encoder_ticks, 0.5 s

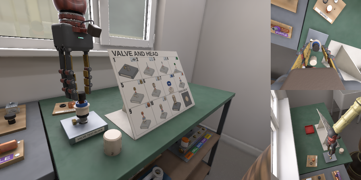R joints 21 20 29 94 0 37 -20, 554 -202 920, 0 0 -100, -3 -100 0, 46. Torso joints 249. Base. Camera 241 48 1046, 42 -85 -31, -89 -45 4
2289,2280,2374,3115,2050,2471,1822,46,249,0,0,2048

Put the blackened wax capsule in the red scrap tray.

2290,2281,2376,3116,2050,2467,1821,16,249,0,0,2048
